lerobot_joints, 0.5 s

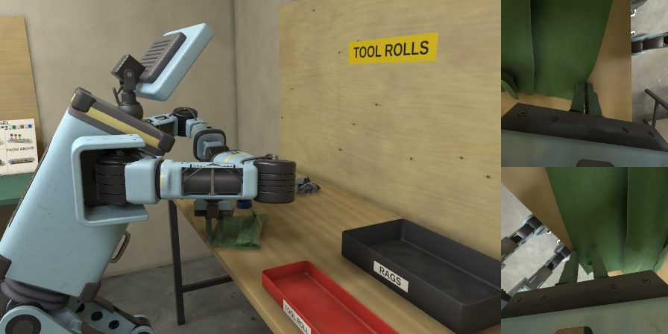R joints 119 26 -99 129 82 -83 41, 340 -64 15, 0 1 -100, 89 -45 -1, 23. L joints 129 29 -108 120 89 -74 -28, 408 94 15, 0 0 -100, -88 47 0, 4. Torso joints 345. Base. Camera 11 -1136 501, 37 90 -24, 92 -39 -2
{"right_j1.pos": 119.0, "right_j2.pos": 25.6, "right_j3.pos": -98.6, "right_j4.pos": 129.4, "right_j5.pos": 82.2, "right_j6.pos": -83.3, "right_j7.pos": 41.3, "right_grip.pos": 21, "left_j1.pos": 129.0, "left_j2.pos": 29.2, "left_j3.pos": -108.2, "left_j4.pos": 119.7, "left_j5.pos": 89.0, "left_j6.pos": -74.0, "left_j7.pos": -28.4, "left_grip.pos": 4, "t1.pos": 345.2, "forward.pos": 0.0, "left.pos": 0.0, "turn_left.pos": 0.0}

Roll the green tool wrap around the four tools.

{"right_j1.pos": 118.6, "right_j2.pos": 25.6, "right_j3.pos": -98.9, "right_j4.pos": 129.2, "right_j5.pos": 81.6, "right_j6.pos": -83.1, "right_j7.pos": 41.3, "right_grip.pos": 21, "left_j1.pos": 129.0, "left_j2.pos": 29.2, "left_j3.pos": -108.2, "left_j4.pos": 119.7, "left_j5.pos": 89.0, "left_j6.pos": -74.1, "left_j7.pos": -28.5, "left_grip.pos": 0, "t1.pos": 345.1, "forward.pos": -0.1, "left.pos": 0.2, "turn_left.pos": 0.0}
